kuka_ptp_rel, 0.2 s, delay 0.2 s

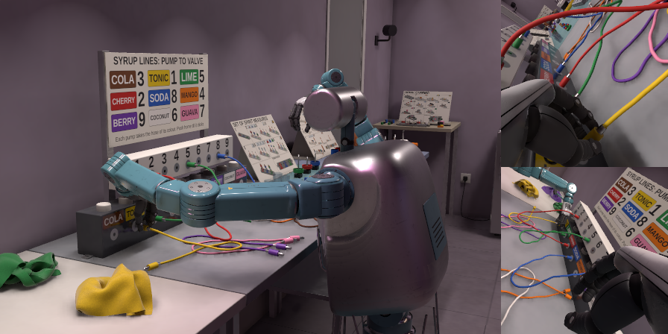R joints 109 76 -36 94 122 -103 -16, 426 -373 287, 8 18 -98, 58 79 19, 25, tips 15 27 125, 24 66 125, 6 67 126. L joints 104 44 -73 59 119 -83 -78, 648 270 61, 17 -9 -98, 1 100 -9, 10, tips 15 -34 124, 25 -58 125, 4 -58 125. Torso joints 151. Base. Camera -343 1550 520, 45 -88 -18, -89 -45 0

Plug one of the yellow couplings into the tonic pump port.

R: GRIP(24.3)
L: PTP_REL {A1 0.03, A2 0.01, A3 -0.05, A4 0.04, A5 0.03, A6 0.03, A7 0.03}
L: GRIP(0.0)
